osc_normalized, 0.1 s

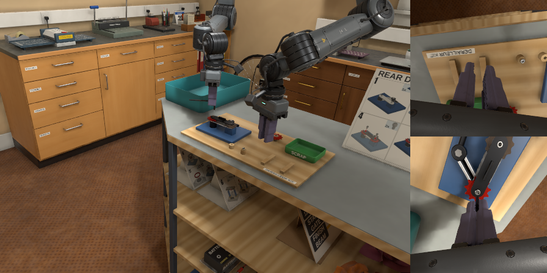R 385 -45 985, 0 0 -100, 82 57 0, 4. L 479 237 980, 0 0 -100, -33 -94 0, 16. Base. Camera 1254 640 1409, -69 -56 -46, -65 76 4

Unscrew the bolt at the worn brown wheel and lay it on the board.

[0.003, 0.001, -0.005, -0.002, 0.007, -0.018, 1.00, 0.002, 0.007, -0.001, 0.003, -0.001, -0.020, 0.66, 0.000, 0.000, 0.000]
